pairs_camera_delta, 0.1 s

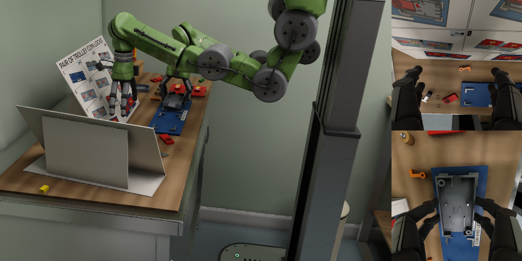R -83 -130 1661, -16 89 44, 98 20 -4, 62, tips 18 -39 147, 18 39 146, -18 39 146, -18 -39 146. L -238 -87 1394, -6 91 41, 11 -40 91, 126, tips 18 74 147, 18 -74 147, -18 -74 147, -18 74 147. Base. Camera 621, 6 -91 -41

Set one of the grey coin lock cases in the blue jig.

R: position x=-1 y=+7 z=+3 rotation rx=+0.1 ry=-0.6 rz=+0.1 grip=-15 thumb thumb_x=+0 thumb_y=+19 thumb_z=-4 index index_x=+0 index_y=-28 index_z=-6 middle middle_x=+0 middle_y=-28 middle_z=-6 ring ring_x=+0 ring_y=+28 ring_z=-7 | L: position x=+0 y=+0 z=+0 | base forward=+0 left=+0 turn_left=+0.0
